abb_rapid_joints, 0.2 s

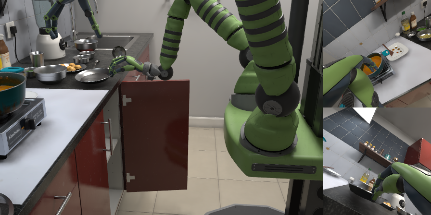R joints 13 39 -14 125 -26 -89 -5, 689 -370 905, 90 1 -45, 45 0 90, 0, tips 14 31 146, 22 44 143, 6 46 145. L joints -21 14 -1 87 -35 52 29, 648 173 1181, 0 0 -100, -100 0 0, 118, tips 15 27 141, 23 -110 144, 6 -110 144. Torso joints 395. Camera 283 1194 1363, 10 -92 -37, -99 -11 -1
T_ROB_R: MoveAbsJ [13.5,39.1,-14.2,125.3,-26.3,-89.3,-4.9], vmax, fine, tool0;
T_ROB_R: g_MoveTo 0.0;
T_ROB_R: Set_thumb [13.6,31.0,146.0];
T_ROB_R: Set_index [22.0,44.5,143.2];
T_ROB_R: Set_middle [5.8,46.1,144.8];
T_ROB_L: MoveAbsJ [-20.9,14.5,-1.0,86.7,-35.4,52.5,28.6], vmax, fine, tool0;
T_ROB_L: g_MoveTo 118.1;
T_ROB_L: Set_thumb [15.1,27.5,140.9];
T_ROB_L: Set_index [23.1,-110.2,143.8];
T_ROB_L: Set_middle [6.1,-110.3,143.7];
Set_torso [394.7];

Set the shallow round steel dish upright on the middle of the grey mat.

T_ROB_R: MoveAbsJ [13.5,39.2,-14.1,125.3,-26.4,-89.5,-4.9], vmax, fine, tool0;
T_ROB_R: Set_thumb [16.6,54.2,143.6];
T_ROB_R: Set_index [19.0,32.3,137.1];
T_ROB_R: Set_middle [5.3,36.2,139.6];
